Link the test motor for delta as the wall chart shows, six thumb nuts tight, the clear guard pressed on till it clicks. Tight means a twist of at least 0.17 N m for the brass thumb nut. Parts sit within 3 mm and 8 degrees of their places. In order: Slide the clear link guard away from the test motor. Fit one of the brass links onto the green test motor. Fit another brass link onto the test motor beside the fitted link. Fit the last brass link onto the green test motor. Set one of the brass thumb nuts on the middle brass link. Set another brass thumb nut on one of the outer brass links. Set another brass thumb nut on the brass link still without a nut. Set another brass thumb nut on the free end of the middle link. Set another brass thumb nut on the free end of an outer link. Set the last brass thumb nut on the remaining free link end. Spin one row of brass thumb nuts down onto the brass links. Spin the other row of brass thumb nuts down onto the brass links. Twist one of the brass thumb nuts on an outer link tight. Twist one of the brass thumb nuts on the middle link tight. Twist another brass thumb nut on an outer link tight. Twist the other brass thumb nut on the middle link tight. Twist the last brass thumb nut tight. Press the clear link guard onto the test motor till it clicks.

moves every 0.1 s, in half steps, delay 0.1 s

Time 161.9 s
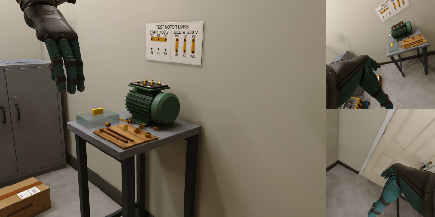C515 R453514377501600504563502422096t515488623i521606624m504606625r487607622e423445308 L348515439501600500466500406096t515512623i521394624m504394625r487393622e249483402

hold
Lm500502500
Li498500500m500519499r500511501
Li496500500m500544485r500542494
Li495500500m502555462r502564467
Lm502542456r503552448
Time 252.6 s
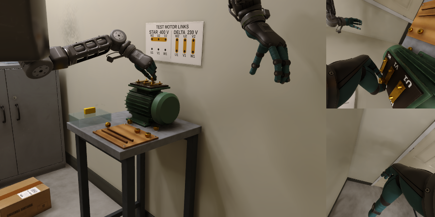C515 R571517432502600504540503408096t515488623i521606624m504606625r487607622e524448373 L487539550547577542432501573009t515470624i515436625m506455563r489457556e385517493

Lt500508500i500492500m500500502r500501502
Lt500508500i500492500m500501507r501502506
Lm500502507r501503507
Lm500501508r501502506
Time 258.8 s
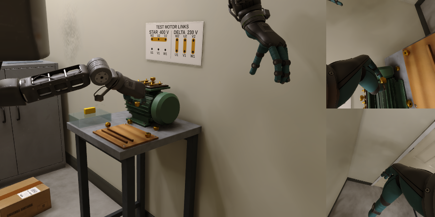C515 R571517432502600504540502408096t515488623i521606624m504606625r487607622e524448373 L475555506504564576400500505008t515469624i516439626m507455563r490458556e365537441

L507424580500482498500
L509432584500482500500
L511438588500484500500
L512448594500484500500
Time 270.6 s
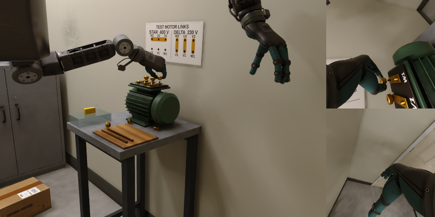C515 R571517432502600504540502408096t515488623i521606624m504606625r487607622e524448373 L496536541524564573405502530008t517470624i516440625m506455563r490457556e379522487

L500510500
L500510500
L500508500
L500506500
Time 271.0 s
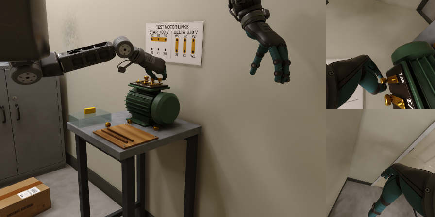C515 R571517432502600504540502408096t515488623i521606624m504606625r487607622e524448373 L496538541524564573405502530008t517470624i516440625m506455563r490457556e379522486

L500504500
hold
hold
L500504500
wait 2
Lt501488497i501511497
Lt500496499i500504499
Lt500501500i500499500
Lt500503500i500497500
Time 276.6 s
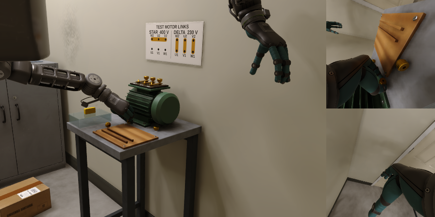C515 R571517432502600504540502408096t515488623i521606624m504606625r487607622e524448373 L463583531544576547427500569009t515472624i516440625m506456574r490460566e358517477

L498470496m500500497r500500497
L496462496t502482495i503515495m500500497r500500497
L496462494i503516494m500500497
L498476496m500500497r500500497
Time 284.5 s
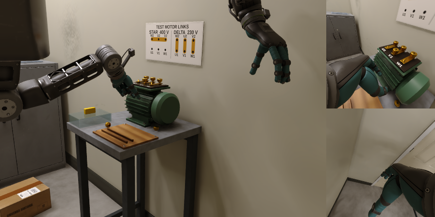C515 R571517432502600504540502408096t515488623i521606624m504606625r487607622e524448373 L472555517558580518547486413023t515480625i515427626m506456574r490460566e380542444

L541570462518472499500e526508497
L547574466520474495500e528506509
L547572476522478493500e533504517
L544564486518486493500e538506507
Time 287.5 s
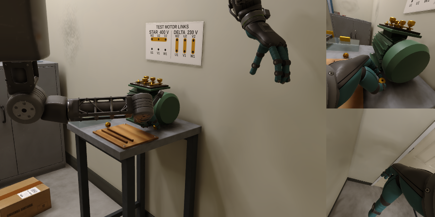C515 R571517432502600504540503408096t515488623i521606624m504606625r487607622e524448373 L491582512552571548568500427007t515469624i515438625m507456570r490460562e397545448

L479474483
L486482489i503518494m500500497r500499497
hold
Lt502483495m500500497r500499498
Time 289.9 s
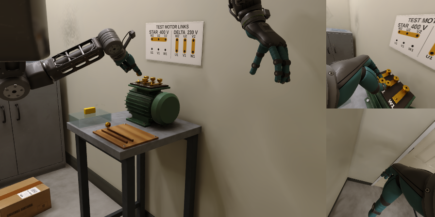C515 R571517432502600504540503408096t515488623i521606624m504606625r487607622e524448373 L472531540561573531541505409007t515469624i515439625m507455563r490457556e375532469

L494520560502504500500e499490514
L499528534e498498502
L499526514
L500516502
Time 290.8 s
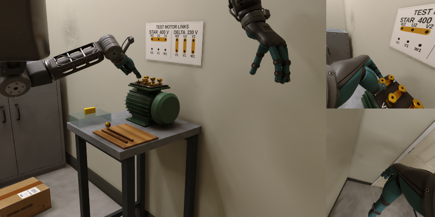C515 R571517432502600504540503408096t515488623i521606624m504606625r487607622e524448373 L471536551562572530539506408007t515469624i515439625m507455563r490457556e374530473

L498506498490500496500
L498508500
L500508500498500498500
L500510498
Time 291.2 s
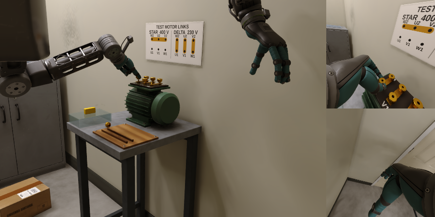C515 R571517432502600504540503408096t515488623i521606624m504606625r487607622e524448373 L470537551563573527539501408007t515469624i515439625m507455563r490457556e374530472

L500508500
hold
L500502500
hold
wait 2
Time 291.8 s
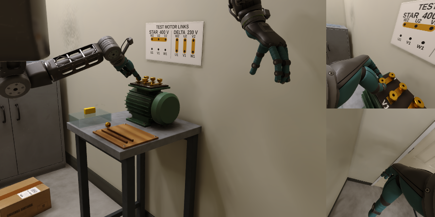C515 R571517432502600504540503408096t515488623i521606624m504606625r487607622e524448373 L471539551564572527539501408007t515469624i515439625m507455563r490457556e374531471

Le508508492
Le525524473
Le540538458
Le548540454
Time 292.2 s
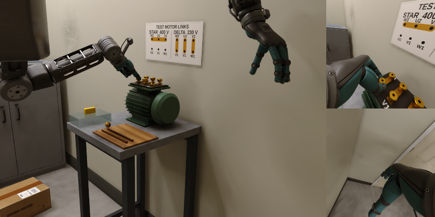C515 R571517432502600504540503408096t515488623i521606624m504606625r487607622e524448373 L470539551563572527539501408007t515469624i515439625m507455563r490457556e376533469

Le552536454
Le554532452
Le556528454
Le541518468
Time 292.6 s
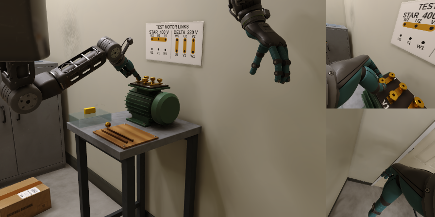C515 R571517432502600504540502408096t515488623i521606624m504606625r487607622e524448373 L470539551564572527539500408007t515469624i515439625m507455563r490457556e387541459

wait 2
Lt502487496i502512496
Lt501496499i501504499
Lt500501500i500499500
Lt500503500i500497500
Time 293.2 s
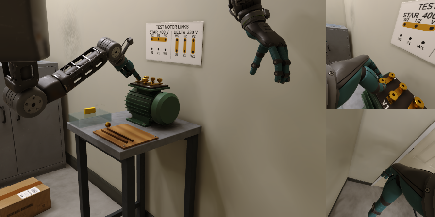C515 R571517432502600504540503408096t515488623i521606624m504606625r487607622e524448373 L470539551563572527539501408008t516470624i516438626m507455563r490457556e392543455

Lt500505500i500494500m500500501
Lt499511500i499489500m500499503r500502505
Lt499508500i499491500m500502507r500503506
Lt500504500i500495500m499502508r500502507
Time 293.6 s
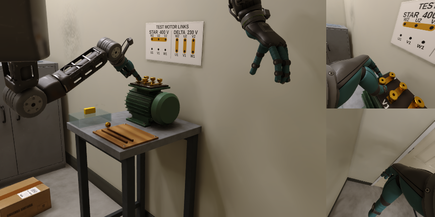C515 R571517432502600504540502408096t515488623i521606624m504606625r487607622e524448373 L470539551563573527539501408021t515477624i515429626m507455565r490459558e392543455

Lm499501507r500500506
Lm500500504
Lm500500502
Lm500500502r500500501
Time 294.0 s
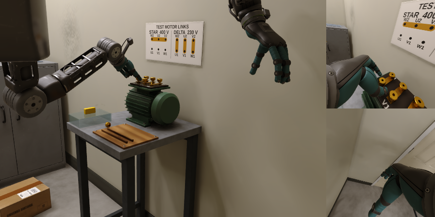C515 R571517432502600504540503408096t515488623i521606624m504606625r487607622e524448373 L470539551563572527539501408023t515479624i515426626m506457573r490460565e392543455

L500496500
L494486496
L484474493500504502500
L463472483498514504500
L447480474496526508500
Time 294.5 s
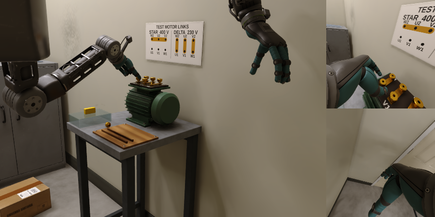C515 R571517432502600504540502408096t515488623i521606624m504606625r487607622e524448373 L469536550563573527538501407023t515479624i515426626m506457574r490460566e391543456

L439496466496534510500
L441512464496536512500
L449526466498536512500
L459532470498538512500
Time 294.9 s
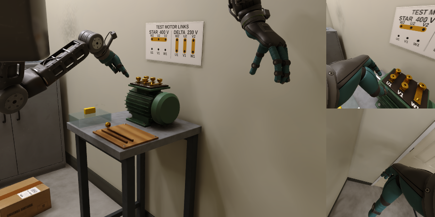C515 R571517432502600504540503408096t515488623i521606624m504606625r487607622e524448373 L457535543562578511517501401023t515479624i515426626m506457574r490460566e375539454

L465538471498538512500
L469542473500536512500
L473546475500536512500e444464496
L477546475503538514500
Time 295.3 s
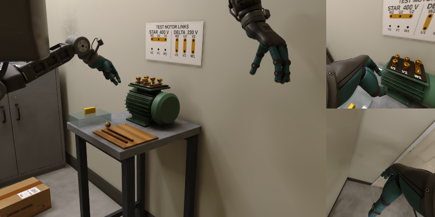C515 R571517432502600504540503408096t515488623i521606624m504606625r487607622e524448373 L449543536555583495489501401023t515479624i515426626m506457574r490460566e361533451

L479548477505538514500
L481550477504536512500
L485554477504536512500
L487558476504538512500
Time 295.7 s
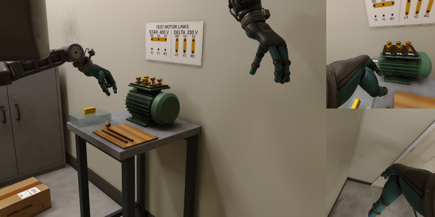C515 R571517432502600504540503408096t515488623i521606624m504606625r487607622e524448373 L444553530544588483463501407023t515479624i515426626m506457574r490460566e352525451

L489562476506538510500
L491564476506536510500
L493564476506532510500
L495560480506526508500
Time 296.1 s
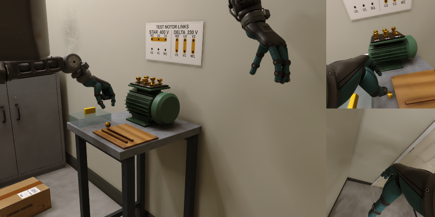C515 R571517432502600504540503408096t515488623i521606624m504606625r487607622e524448373 L441566525531592476439501421023t515479624i515426626m506457574r490460566e348521454

L499548486504518504500
L502532492502510502500
L502516498
hold
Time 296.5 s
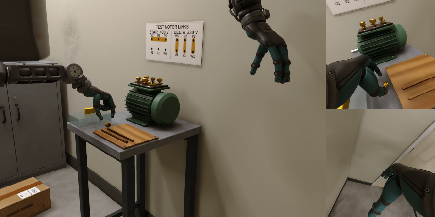C515 R571517432502600504540502408096t515488623i521606624m504606625r487607622e524448373 L440577522524594476428500431023t515479624i515426626m506457574r490460566e347520455

hold
L500500500
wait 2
L502516498t500495500i500506500
L504532496
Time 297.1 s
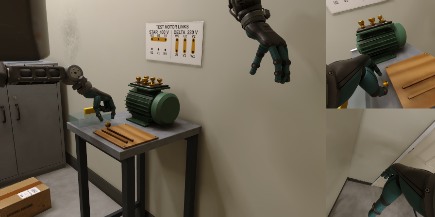C515 R571517432502600504540503408096t515488623i521606624m504606625r487607622e524448373 L441578522524594476428500431023t515479624i515427626m506457574r490460566e348520455

L504534496t500495500i500506500
L504524498t500496500i500506500
Lt500496500i500506500
L500504498t500496500i500506500
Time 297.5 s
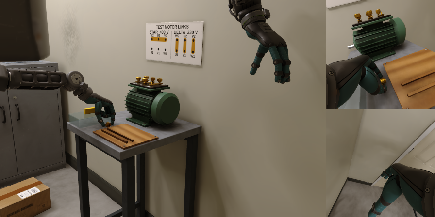C515 R571517432502600504540502408096t515488623i521606624m504606625r487607622e524448373 L441584521524594476428500431013t515473624i516434626m506457574r490460566e349522455

Lt499496500i500507500
Lt500498500i500503500
L500500500t500494498i501508497m500500499
Lt501488496i502514495m500500497r500500497
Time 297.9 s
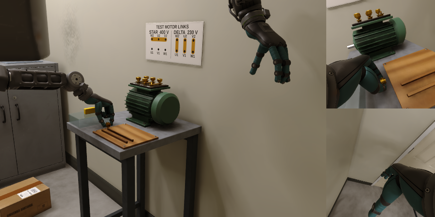C515 R571517432502600504540503408096t515488623i521606624m504606625r487607622e524448373 L441584521524594476428501431009t515471625i515438627m506456574r490460566e349522455

L500494500t502482494i503518493
L500486500i503516494m500500497r500500497
L498478502i503517494m500500497r500500497
L498470502m500500497r500500497
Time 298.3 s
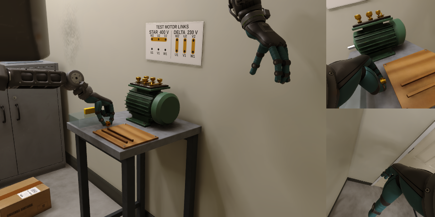C515 R571517432502600504540503408096t515488623i521606624m504606625r487607622e524448373 L441582521524594476428500431007t515470624i516440625m506456571r490460563e349522455

L498462502m500500497r500500497
L498462502
L498476502m500500497r500499497
L500490502
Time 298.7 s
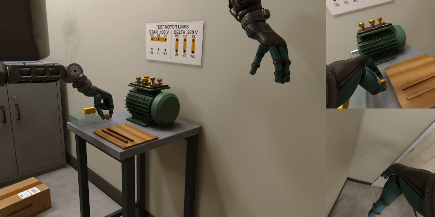C515 R571517432502600504540503408096t515488623i521606624m504606625r487607622e524448373 L441575521524594476428500431007t515470624i516440626m506456568r490460559e347520455

hold
Lm500500497r500499498
hold
hold
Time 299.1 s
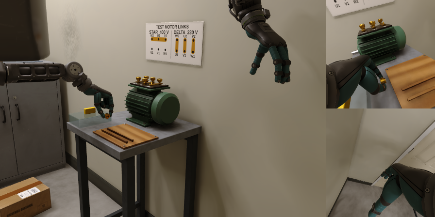C515 R571517432502600504540503408096t515488623i521606624m504606625r487607622e524448373 L441574521524594476428500431007t515470624i516440626m506456565r490458556e347520455

L502480500504504502500m500499498r500499500
L506458502512510504500
L516432503524518509500
L528414501537526513500
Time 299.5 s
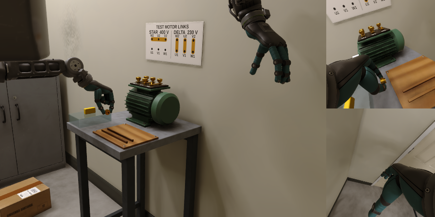C515 R571517432502600504540503408096t515488623i521606624m504606625r487607622e524448373 L442568522521596480425503434008t515470624i516440626m506455562r490457556e346518456

L538406501549532514500
L546406502557536514500
L550412502559536514500
L554420502561536514500
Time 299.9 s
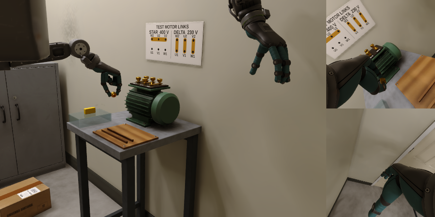C515 R571517432502600504540502408096t515488623i521606624m504606625r487607622e524448373 L450549524509599513410514458008t515470624i516440626m506455562r490457556e345513464

L558430504561536514500
L562438506563534514500
L570448509564532512500
L578458511564530512500
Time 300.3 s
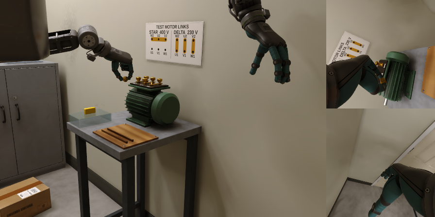C515 R571517432502600504540502408096t515488623i521606624m504606625r487607622e524448373 L462534526508584554402516490008t515470624i516440626m506455562r490457556e348508474

L587476515562526512500
L589496519558524508500
L579520519550520506500
L561540514540514504500
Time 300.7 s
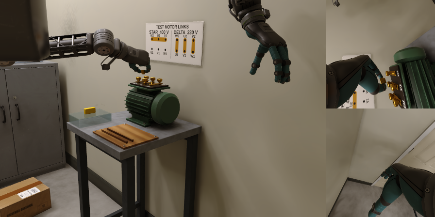C515 R571517432502600504540502408096t515488623i521606624m504606625r487607622e524448373 L481529531516554583401508514008t515470624i516440626m506455562r490457556e359507487

L536542507524510503500
L516534501510506502500
L502518502
L500508502
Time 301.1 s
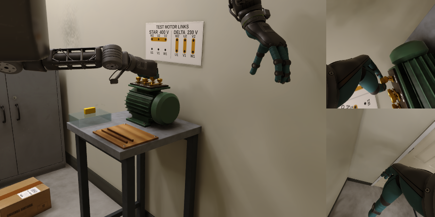C515 R571517432502600504540502408096t515488623i521606624m504606625r487607622e524448373 L488536533520541589402503521008t515470624i516440626m506455562r490457556e365513487

hold
hold
hold
L498508500504500500500
L498514500508500500500
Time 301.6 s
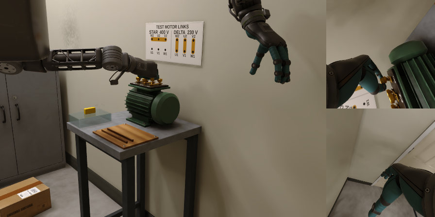C515 R571517432502600504540503408096t515488623i521606624m504606625r487607622e524448373 L488537533520541589402503521008t515470624i516440626m506455562r490457556e366514487

L498516498508500500500
L498510498
L500508500
L500506502
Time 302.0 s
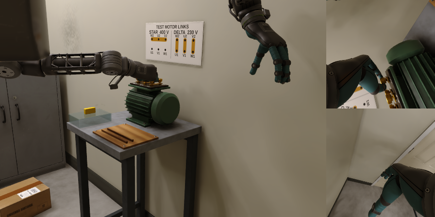C515 R571517432502600504540502408096t515488623i521606624m504606625r487607622e524448373 L488539533520537591402502521008t515470624i516440626m506455562r490457556e365517484

L500504500
L500504500
hold
L500504500
Lt504483495
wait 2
Lt501491498i501508498
Lt499500500i500500501
Lt500502500i500498500
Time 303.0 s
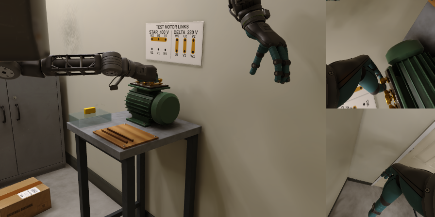C515 R571517432502600504540503408096t515488623i521606624m504606625r487607622e524448373 L488540533520536591402502521009t515471624i515439626m506455562r490457556e365517483

Lt501504500i500496500
Lt501509500i500489499m500500502r500501502
Lt500509500i499489499m500501507r500501505
Lt500504500i500493499m500501505r500501505
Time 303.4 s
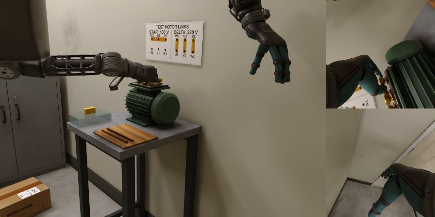C515 R571517432502600504540503408096t515488623i521606624m504606625r487607622e524448373 L488540533520537591402502521019t515477624i515432626m506455563r490458557e365517483

L500500500i500498500m500500506r500501506
Lt500498500m500500506r500501505
Lr500501504
L500496496m500501504
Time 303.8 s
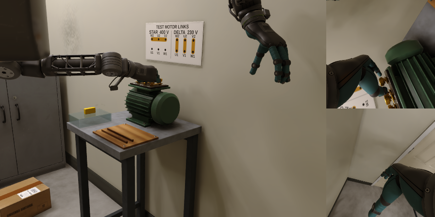C515 R571517432502600504540503408096t515488623i521606624m504606625r487607622e524448373 L488540533520537591402502521022t515479624i515427625m507456572r490459564e365517483

L498488492e496490508
L498478492
L500466498
L502464504
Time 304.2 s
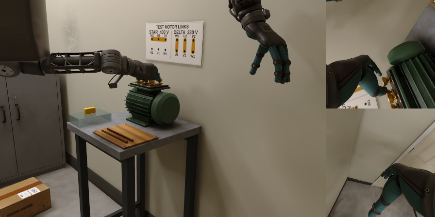C515 R571517432502600504540503408096t515488623i521606624m504606625r487607622e524448373 L487537531520537591402502521021t515478624i515427625m507457574r490460566e365516484

L502470508
L500482506
L500492504
hold
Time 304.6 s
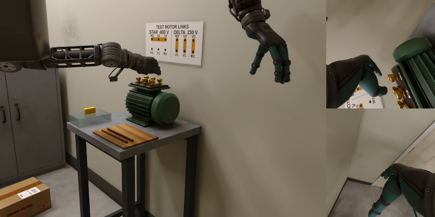C515 R571517432502600504540503408096t515488623i521606624m504606625r487607622e524448373 L487531533520537591402502521021t515478624i515427625m507457574r490460566e365512488

L500500500
hold
Lt500501500i500499500
Lt500508502i500491502m499499510r500501505
Lt500520501i501480501m498486534r499500525
Lt500528499i504473499m497456548r497473550
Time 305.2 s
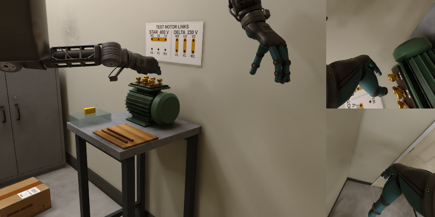C515 R571517432502600504540503408096t515488623i521606624m504606625r487607622e524448373 L488531533520537591402502521029t515483625i515422627m506457580r490461569e365512488

Lt500526497i502477497m498442538r497446550
Li505486497m500457516r498436529
Lm500477501r500462507
Lm500489500r500482498
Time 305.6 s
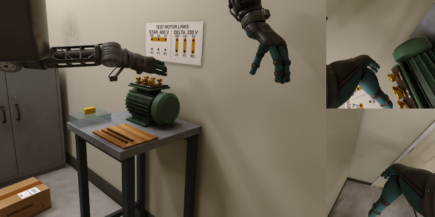C515 R571517432502600504540502408096t515488623i521606624m504606625r487607622e524448373 L488531533520537591402502521096t515511623i520396625m504402625r487405624e365512488

Lr500493498
Lt500492501i500502500m500507500r500502499
L498496508496496500500t500483502i500509500m500512500r500511500
L495492516492494502500t500484501m500511500r500512500
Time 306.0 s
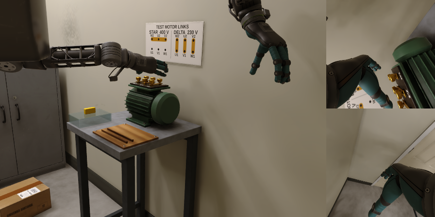C515 R571517432502600504540502408096t515488623i521606624m504606625r487607622e524448373 L487531533520537591402502521093t515508624i521401626m504399625r487398622e365512488

L491486524486490503500t500487500i500506499m500512500r500512500
L489484528478484505500t500489500i500507499m500512500r500512500
L489482532468476503500t500487500i500510500m500512500r500512500
L489480536462472503500t500487500i500511500m500512500r500512500
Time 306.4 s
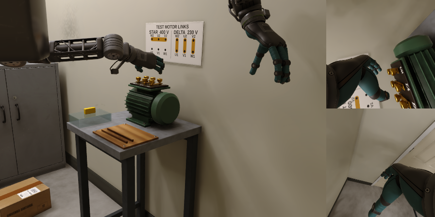C515 R571517432502600504540503408096t515488623i521606624m504606625r487607622e524448373 L485529538510549587401501511062t515490624i521412626m504415625r487414622e366508492

L487480539458470502500t500490500i500511500m500512500r500512500
L485482539458468500500t500491500i500511500m500512500r500512500
L485484537458468496500t500491500i500512500m500511500r500511500
L487486537458468494500t500496500i500511500m500505500r500505500
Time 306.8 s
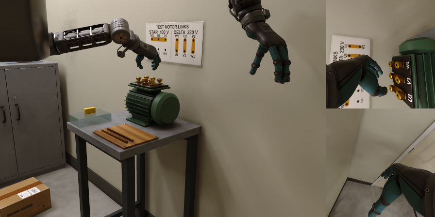C515 R571517432502600504540502408096t515488623i521606624m504606625r487607622e524448373 L482526545492573568401501488035t515477625i521426626m504429626r487429622e373505498

L487490537458468490500t500497500i500507500m500504500r500504500
L485492537457468488500t500498499i500502499
L483498539459468486500t501491498i500504499m500504499r500501500
L483502539459468484500t500498499i500503499m500501499
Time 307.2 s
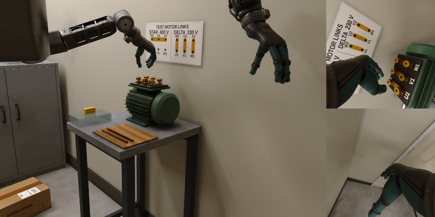C515 R571517432502600504540502408096t515488623i521606624m504606625r487607622e524448373 L478525552486591539406501465023t515472624i521434625m504435626r487435622e379506500

L483506539461470481500t501494499i500505499m500502499
L483512537465470481500t500503501i500499500m500499500
L485516535469472481500i500498501m500499501
L487520529473476483500
